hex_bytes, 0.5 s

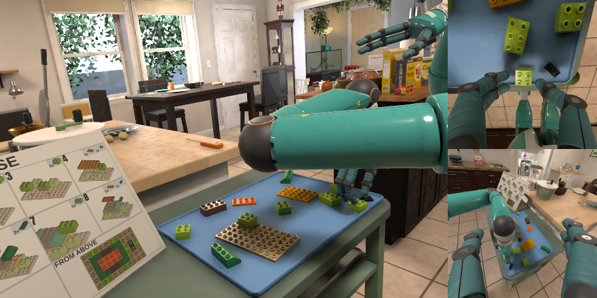R 373 9 762, -91 37 -17, -25 -18 95, 126, tips 0 -75 146, 12 74 147, -12 74 147. L 287 333 693, -2 100 0, 82 2 57, 42, tips 0 30 145, 12 -29 146, -12 -29 146. Base. Camera 1182, -3 27 96, 99 10 0

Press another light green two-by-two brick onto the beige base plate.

8008008008008008000008008008008008008008008008008038018DB8127C3802AA7800800800800800800800800800800800800
